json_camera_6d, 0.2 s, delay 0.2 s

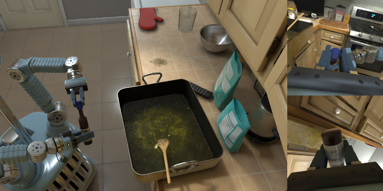R -248 172 1039, 83 -26 49, -53 -14 83, 40. L -284 32 993, 26 80 -54, -96 20 -17, 25. Camera 1820, 0 -66 -75
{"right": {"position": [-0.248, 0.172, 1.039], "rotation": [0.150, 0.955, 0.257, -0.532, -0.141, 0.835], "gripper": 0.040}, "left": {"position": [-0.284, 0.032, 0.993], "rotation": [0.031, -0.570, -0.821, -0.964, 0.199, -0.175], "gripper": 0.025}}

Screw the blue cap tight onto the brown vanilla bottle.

{"right": {"position": [-0.248, 0.171, 1.039], "rotation": [0.151, 0.955, 0.257, -0.532, -0.141, 0.835], "gripper": 0.031}, "left": {"position": [-0.284, 0.031, 0.993], "rotation": [0.033, -0.564, -0.825, -0.965, 0.198, -0.174], "gripper": 0.000}}
